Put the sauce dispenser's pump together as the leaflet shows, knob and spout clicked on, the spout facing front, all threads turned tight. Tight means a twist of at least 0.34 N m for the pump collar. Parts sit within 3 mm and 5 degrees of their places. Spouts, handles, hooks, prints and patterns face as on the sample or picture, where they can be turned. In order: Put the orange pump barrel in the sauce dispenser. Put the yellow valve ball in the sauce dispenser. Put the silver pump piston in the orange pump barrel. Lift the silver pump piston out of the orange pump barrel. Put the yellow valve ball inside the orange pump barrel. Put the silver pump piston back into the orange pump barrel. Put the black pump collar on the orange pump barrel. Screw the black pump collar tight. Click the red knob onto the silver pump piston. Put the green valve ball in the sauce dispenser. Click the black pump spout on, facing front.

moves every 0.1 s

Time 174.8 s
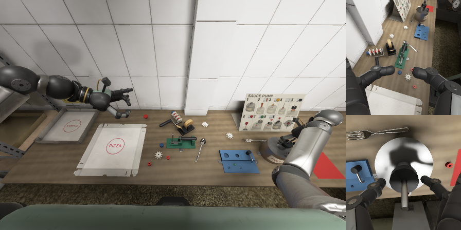C549 R671659330499600499600501508066t500457644i523602630m500541647r477603629e606617271 L456591338580558517521500402029t500525629i523399630m500478631r477397629e361568262

R499499499500447500500
R499499499500447500500
R499500499500447500500
R500500499500447500500
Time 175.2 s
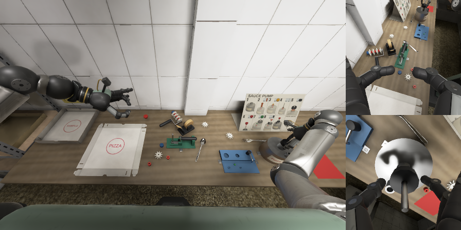C549 R671660330500600499563501577066t500457644i523601630m500541647r477603629e605616272 L456591338580558517521500402029t500525629i523399630m500478631r477397629e362568262

R500499499500446500500
R500498498500446500500
R499499498500447500500
R499499499500446500500e507489508
